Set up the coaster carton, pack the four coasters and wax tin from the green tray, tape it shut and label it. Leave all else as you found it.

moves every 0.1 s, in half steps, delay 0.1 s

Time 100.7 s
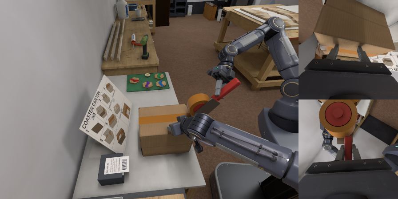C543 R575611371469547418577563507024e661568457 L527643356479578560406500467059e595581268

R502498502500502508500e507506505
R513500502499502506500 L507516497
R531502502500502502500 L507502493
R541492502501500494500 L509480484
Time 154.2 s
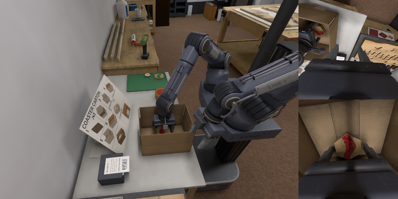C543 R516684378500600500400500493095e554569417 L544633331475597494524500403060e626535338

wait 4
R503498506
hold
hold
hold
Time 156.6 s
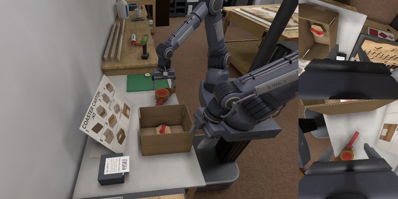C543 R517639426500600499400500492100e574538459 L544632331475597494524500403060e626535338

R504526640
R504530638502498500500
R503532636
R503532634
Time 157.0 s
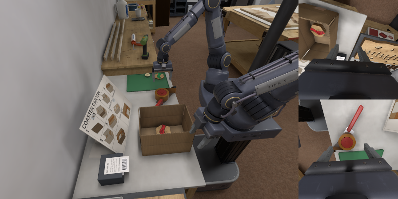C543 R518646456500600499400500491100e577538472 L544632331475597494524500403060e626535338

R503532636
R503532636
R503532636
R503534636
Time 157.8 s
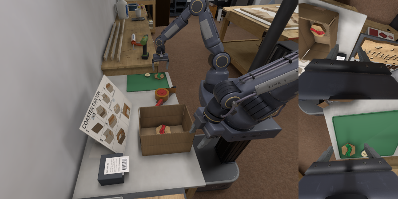C543 R519661516500600499400500491100e570546492 L544632331475597494524500403060e626535338

R502552597
R502562567
R502556534502500500500
R501538508
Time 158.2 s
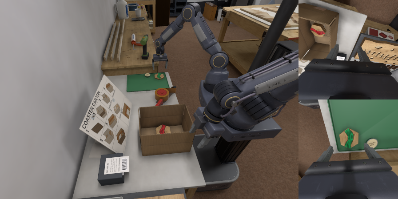C543 R519673535500600499401500490100e563556502 L544632331475597494524500403060e626535338

R502518498
hold
R502498498
hold
hold
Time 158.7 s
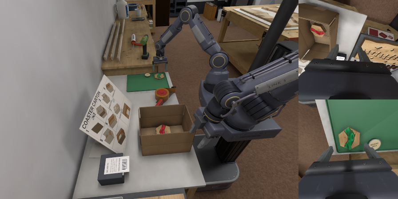C543 R519677535500600500401500490100e560559504 L544632331475597494524500403060e626535338

hold
R502498498
R501498496
hold
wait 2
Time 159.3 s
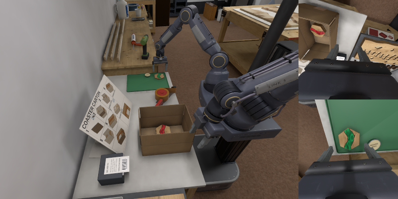C543 R519677535500600500401500490100e560559504 L544632331475597494524500403060e626535338

R502500500500490500500
R502502498500478500500
R502506498500464500500
R501508496500452500500
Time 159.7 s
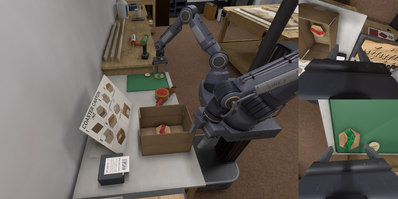C543 R519677535500600500402500478100e560559504 L544632331475597494524500403060e626535338

R501510496500446502500
R501510496500442502495
R501510496500440500500
R501512494500442500500
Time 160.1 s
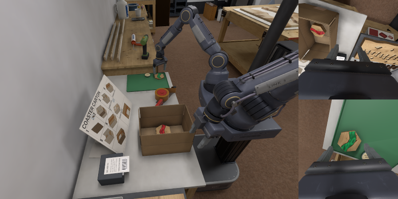C543 R519680534500600500420500440100e562561507 L544632331475597494524500403060e626535338

R501512494500442500505
R501514496500446500500
R502530498500458500500
R502542498500476502500
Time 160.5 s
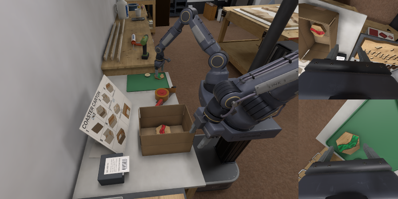C543 R519684533500600500451500413095e562563510 L544632331475597494524500403060e626535338

R502538498500488502500
R502524498500496500475
R502510500
hold
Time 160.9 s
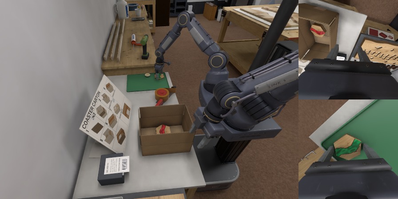C543 R519691533500600499459499409095e559568513 L544632331475597494524500403060e626535338

hold
hold
hold
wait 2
R502480498
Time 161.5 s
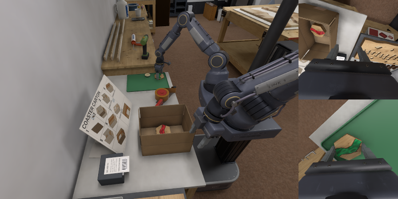C543 R519691533500600500458500409082e559568513 L544632331475597494524500403060e626535338

R502458498
R502428487502502500500
R500410469500506500500
R501412431500514500500
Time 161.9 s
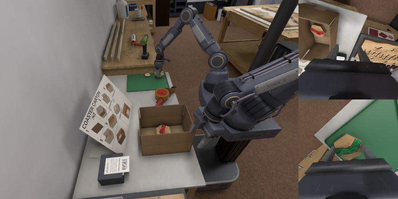C543 R519680531500600500457500410082e563562510 L544632331475597494524500403060e626535338

R503428396500520500500
R501442374500524500500
R501452365500526498500
R501454364500528498500
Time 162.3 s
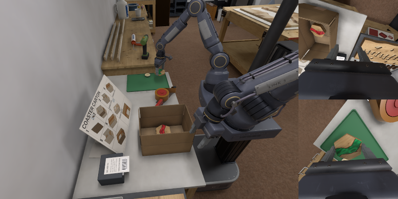C543 R518665508499600500443500418082e569549498 L544632331475597494524500403060e626535338

R501456367498528500500e518472458
R501454364498528500500
R501456367500526500500
R501454364500526500500
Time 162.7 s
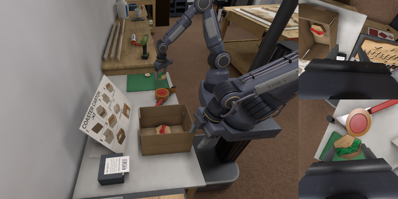C543 R518655478500600500428500431082e573542487 L544632331475597494524500403060e626535338

R500454362498528500500
R501456365498528500500
R501458365498528500500
R499462366500528500500
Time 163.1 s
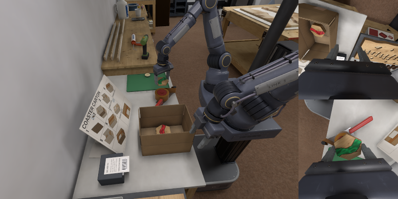C543 R518646448500600501415500447082e574539476 L544632331475597494524500403060e626535338

R499470368500526500500
R501476364498526500500
R499484366498526500500
R499490368498526500500
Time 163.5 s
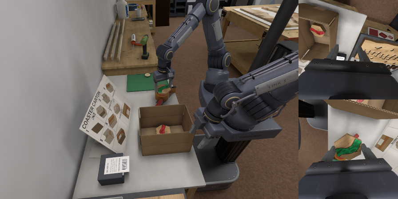C543 R517640418500600501406500466082e571540461 L544632331475597494524500403060e626535338

R499496368500526500500
R498500370500526502500
R499504378498524502500
R500502404498518500500e486534437
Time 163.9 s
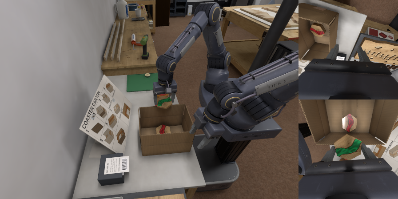C543 R517639389500600501401500485082e567545441 L544633331475597494524500403060e626535338

R501500441498510500500
R499498474498506500500
R501498494
hold
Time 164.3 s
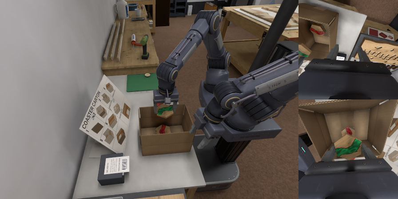C543 R516640377500600501400500493082e565551431 L544632331475597494524500403060e626535338

hold
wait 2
R501498506
hold
hold
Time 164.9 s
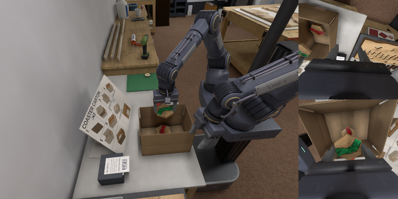C543 R516640378500600501400500493082e565551431 L544633331475597494524500403060e626535338

hold
R503520504
R503548506
R501582506
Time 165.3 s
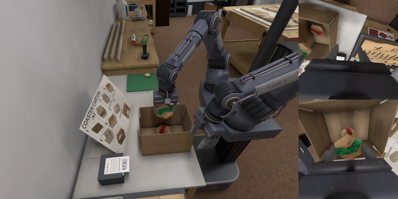C543 R516643378500600501400500492082e564551431 L544632331475597494524500403060e626535338

R501606504498500502500
R501622504
R500614502
R502590502
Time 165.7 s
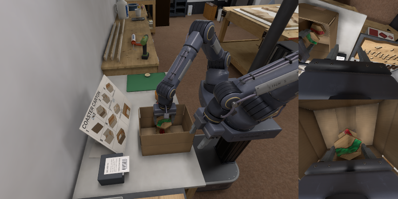C543 R516667378500600500400500492082e559559425 L544633331475597494524500403060e626535338

R503566504
R501538504
R502522502500500500514
R502508500500500500513
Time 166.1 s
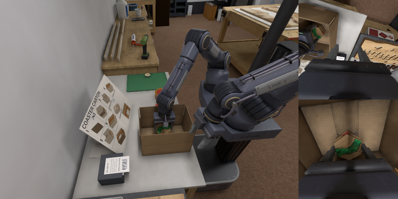C543 R516680378499600500400499493082e555566420 L544633331475597494524500403060e626535338

hold
hold
hold
hold
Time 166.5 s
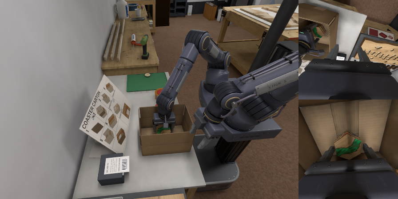C543 R516681378500600500400500493096e554567419 L544633331475597494524500403060e626535338

hold
hold
R501478504
R501454504e506476521
R502422502
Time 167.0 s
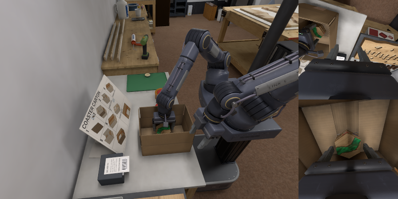C543 R516678378499600500400499492095e555566420 L544633331475597494524500403060e626535338

R502396502
R502382502
R501382506
R498384521
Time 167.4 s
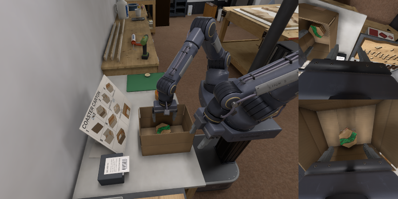C543 R516655378499600500400499493095e560556427 L544633331475597494524500403060e626535338

R494396542500500500490
R488432586
R483476623500500498485
R479498638
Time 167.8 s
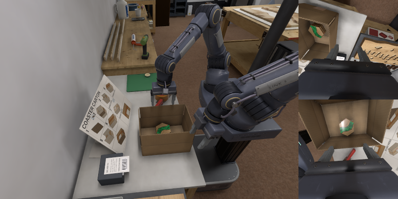C543 R514637392499600500400499492089e566546439 L544633331475597494524500403060e626535338

R480504640500500500494
R482510640
R480514642e500492575
R479520638
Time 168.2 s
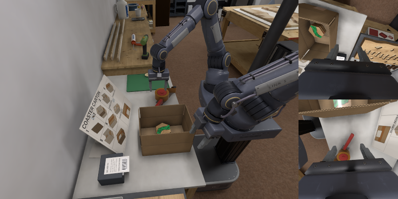C543 R509639423500600499400500492076e568542457 L544632331475597494524500403060e626535338

R480524640502498500500
R481528638
R483530636
R482532640
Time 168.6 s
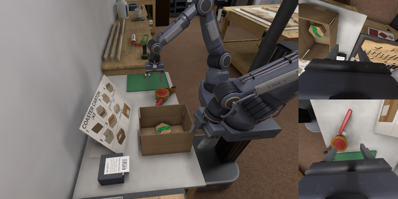C543 R505645453500600500400500491076e567542470 L544633331475597494524500403060e626535338

R481532636
R479534638
R482532634
R481532636
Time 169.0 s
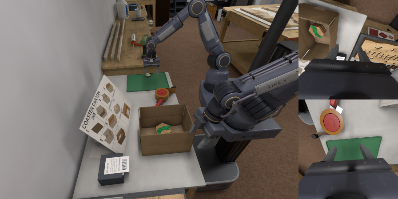C543 R500652483500600500400500492076e564546481 L544632331475597494524500403060e626535338

R481532634
R481532636
R483532636
R484534629
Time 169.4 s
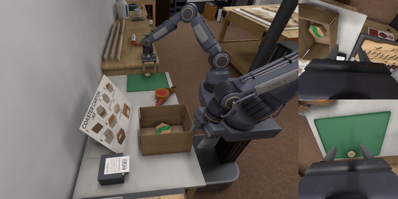C543 R496660513500600500400500492076e557554492 L544632331475597494524500403060e626535338

R484538621
R486552596
R491562569
R496556535
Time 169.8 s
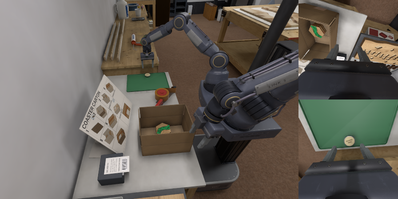C543 R492670538500600499400500492076e550568503 L544632331475597494524500403060e626535338

R500540508
R500520498
hold
hold
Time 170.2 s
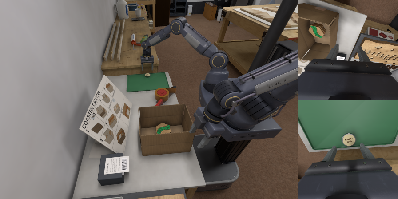C543 R492678540500600500400500492076e547575506 L544632331475597494524500403060e626535338

hold
hold
hold
R501496496
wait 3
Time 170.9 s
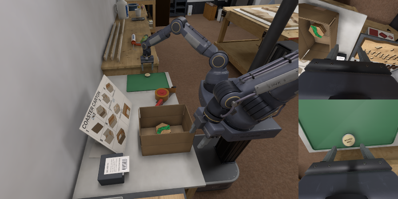C543 R492678540500600500400500492076e547575506 L544632331475597494524500403060e626535338

R502514491
R503530485
R503546485
R502552489e487530508
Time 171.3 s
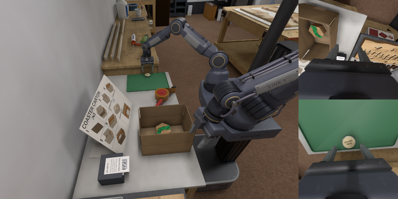C543 R492681539500600500400500492076e546576506 L544632331475597494524500403060e626535338

R503546493
R502528500
R502512500
hold
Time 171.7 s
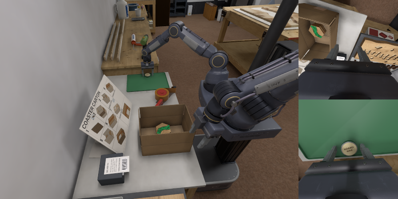C543 R492691537500600500400500492076e544582507 L544632331475597494524500403060e626535338

hold
R502496498500500500465
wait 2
R502498500
hold
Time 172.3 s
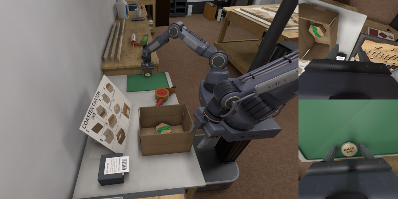C543 R492691537500600500400500492075e544582507 L544632331475597494524500403060e626535338

hold
hold
hold
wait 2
R502480500
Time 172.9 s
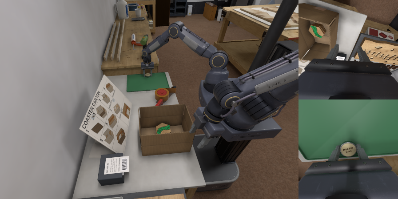C543 R492691537500600500400500492052e544582507 L544632331475597494524500403060e626535338

R502456498
R503426485
R506406466
R513412428
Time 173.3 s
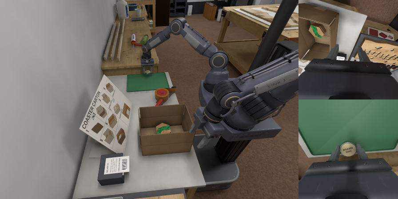C543 R492680535500600500400500492052e547576505 L544632331475597494524500403060e626535338

R518430391
R522444368
R523450361
R523454361
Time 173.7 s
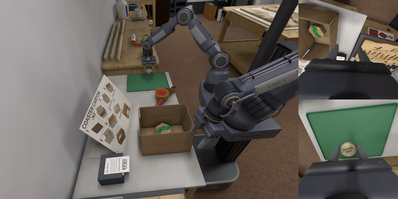C543 R496665511500600500400500492052e553559494 L544632331475597494524500403060e626535338

R522454359
R524454359
R525456361e530468454
R523456363e526474456
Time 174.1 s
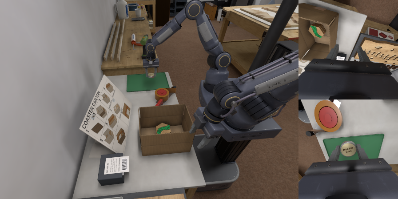C543 R500655481500600500400500492052e561548481 L544632331475597494524500403060e626535338

R522454359e524478453
R523456365
R523458361
R523462361
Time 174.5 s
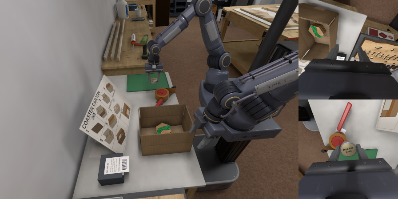C543 R505646450500600500400500492052e566543471 L544632331475597494524500403060e626535338

R522466359
R523474363500502500500
R524484367
R523490365
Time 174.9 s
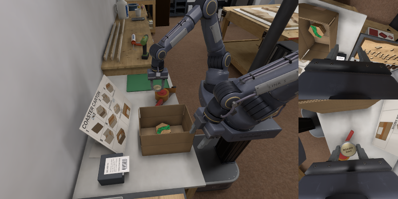C543 R510639420500600501400500493052e568542457 L544632331475597494524500403060e626535338

R523494363
R524500369
R523502374
R518502401
